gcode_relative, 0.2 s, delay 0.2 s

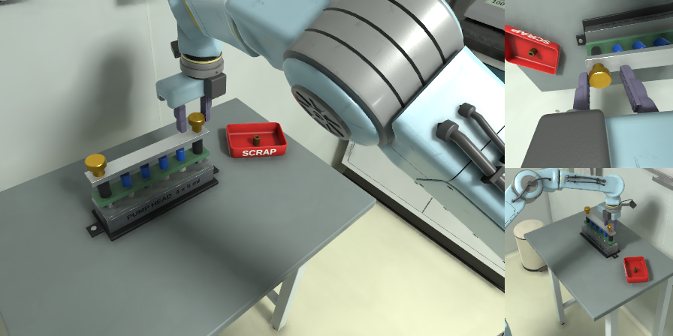R 726 37 152, 0 0 -100, -7 100 0, 41. Camera 297 335 527, 50 -52 -69, -65 -75 8

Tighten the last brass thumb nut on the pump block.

G91 G1 X6.0 Y-0.2 Z-0.1 A0.0 B0.0 C17.7 S41.3
